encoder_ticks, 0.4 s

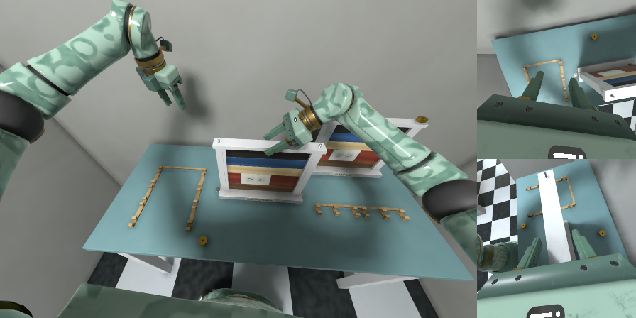R joints 70 30 -55 88 -110 90 -71, 520 -41 288, -4 71 -71, 100 5 0, 60. L joints 96 40 -71 76 -138 118 -26, 603 277 360, 21 -7 -97, -34 -94 0, 50. Torso joints 349. Base. Camera 141 9 625, 67 8 -74, 12 -99 0
2841,2385,1418,3053,796,3071,1244,60,3141,2508,1239,2907,480,3385,1755,50,349,0,0,2048

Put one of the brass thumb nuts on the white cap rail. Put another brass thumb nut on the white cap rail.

2862,2385,1421,3055,800,3085,1252,60,3141,2508,1239,2908,480,3385,1755,50,349,0,0,2048
